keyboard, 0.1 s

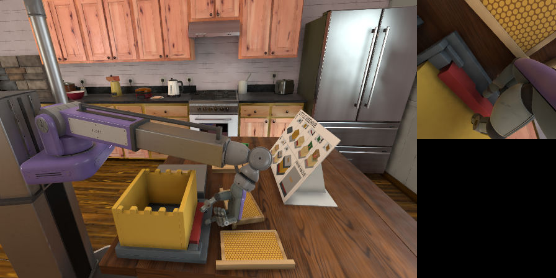R -17 438 492, -93 24 -29, 27 96 -7, 14, tips 15 25 122, 15 70 123, 6 36 87, -9 32 78, -18 32 70. Base. Camera 494, -1 37 93, 100 3 0

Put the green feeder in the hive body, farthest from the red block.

> d3 r6 w6 i1 q2 l2 x1
